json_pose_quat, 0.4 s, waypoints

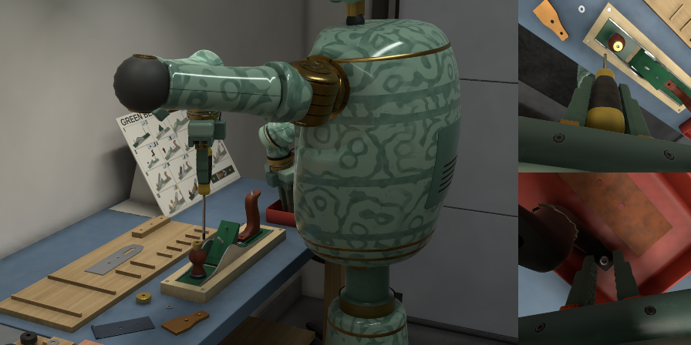R 348 -279 912, -11 -17 -98, -84 55 0, 20. L 317 213 1145, 0 -1 -100, 41 -91 1, 29. Base. Camera -453 1501 1616, 43 -85 -30, -89 -45 0
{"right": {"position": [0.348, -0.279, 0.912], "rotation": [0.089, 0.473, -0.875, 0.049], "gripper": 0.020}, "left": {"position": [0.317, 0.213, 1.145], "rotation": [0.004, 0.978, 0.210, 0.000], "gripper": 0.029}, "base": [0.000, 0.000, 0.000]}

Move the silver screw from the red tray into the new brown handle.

{"right": {"rotation": [0.089, 0.469, -0.877, 0.050], "gripper": 0.000}, "left": {"gripper": 0.019}}
